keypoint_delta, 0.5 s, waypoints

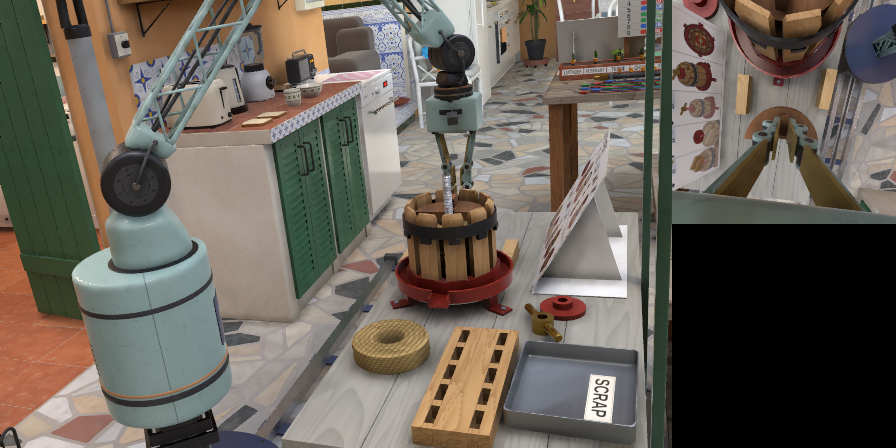R 235 528 1624, -2 100 -1, -93 -1 36, 13. Base. Camera 690, -4 33 94, 99 13 0

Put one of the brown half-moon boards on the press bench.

R500604506491500507516501499
